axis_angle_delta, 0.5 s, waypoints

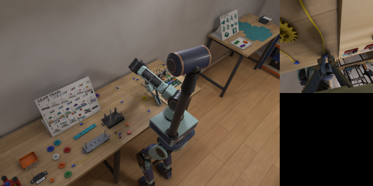R 289 -149 24, -71 -1 -71, 2 -100 0, 11. Base. Camera -479 892 1384, 49 -51 -71, -65 -76 9

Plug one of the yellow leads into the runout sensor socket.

position: 12.7 -1.0 12.9; rotation: 0.08 -0.93 0.35 19.0; gripper: 0.0
base: 0.0 0.0 0.0
